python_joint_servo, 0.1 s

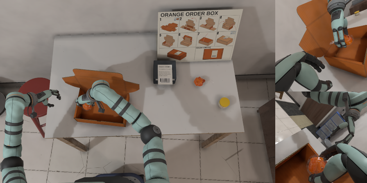R joints 68 14 -38 71 96 -91 -7, 529 76 123, 0 0 -100, 6 100 0, 41, tips 13 12 105, 17 66 105, 4 65 105. L joints 39 35 0 94 99 -105 21, 547 228 141, -10 -25 -96, -78 62 -8, 33, tips 13 -17 104, 18 -62 106, 4 -62 105. Torso joints 228. Base. Camera 150 -192 1326, 34 1 -94, -3 -100 -3
right.servo_j([1.191, 0.241, -0.668, 1.245, 1.683, -1.587, -0.122])
right.gripper.move(0.041)
right.move_thumb(0.013, 0.012, 0.105)
right.move_index(0.017, 0.066, 0.105)
right.move_middle(0.004, 0.065, 0.105)
left.servo_j([0.685, 0.614, 0.004, 1.632, 1.729, -1.829, 0.363])
left.gripper.move(0.033)
left.move_thumb(0.013, -0.017, 0.104)
left.move_index(0.018, -0.062, 0.106)
left.move_middle(0.004, -0.062, 0.105)
torso.move(0.228)
base.move(0.000, 0.000, 0.000)

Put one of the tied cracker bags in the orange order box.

right.servo_j([1.166, 0.229, -0.672, 1.224, 1.656, -1.559, -0.160])
right.gripper.move(0.039)
right.move_thumb(0.013, 0.013, 0.105)
right.move_index(0.017, 0.065, 0.105)
left.servo_j([0.685, 0.614, 0.004, 1.631, 1.729, -1.829, 0.363])
left.move_middle(0.004, -0.063, 0.106)
